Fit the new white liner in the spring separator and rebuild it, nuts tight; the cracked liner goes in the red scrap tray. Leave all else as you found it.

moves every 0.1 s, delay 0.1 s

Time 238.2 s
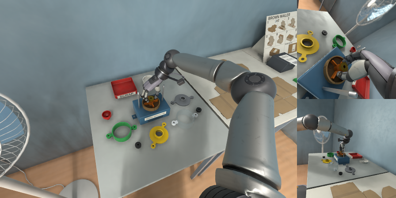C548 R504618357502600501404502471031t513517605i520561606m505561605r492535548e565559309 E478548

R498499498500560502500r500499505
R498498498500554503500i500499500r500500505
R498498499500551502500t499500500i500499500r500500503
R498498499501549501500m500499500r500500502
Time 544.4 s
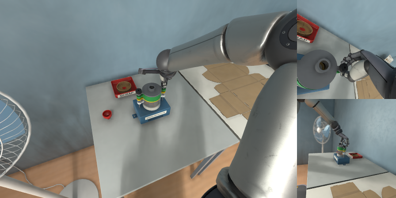C548 R518602363500600501525499597015t505526603i522551605m504555605r492537546e550518287 E478548

hold
R502498499500508500500
hold
hold
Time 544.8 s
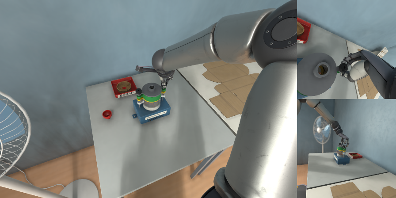C548 R518602363500600501538499593015t505525603i521552605m504553604r492537546e546517288 E478548

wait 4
R500498498
R500497498
hold
hold
R500497497500506499500
R500497497500511499500e493501502
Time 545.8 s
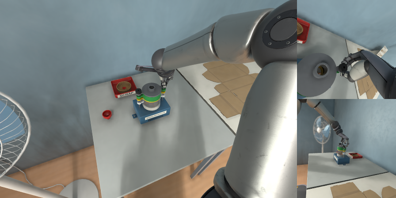C548 R518601363500600501539500592015t506525603i521552605m505553604r492537546e546517288 E478548

R500497497500515500500
R500497497500516500500
R500497497500516500500
R500497497500516500500
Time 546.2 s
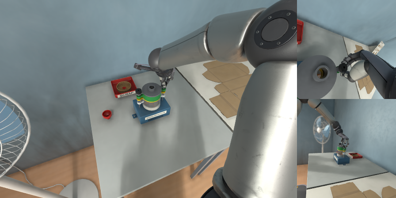C548 R518601363500600501550499587015t505525603i521552605m505553604r492537546e543517288 E478548

R500497497500512500500
R500497497500508500500
hold
hold
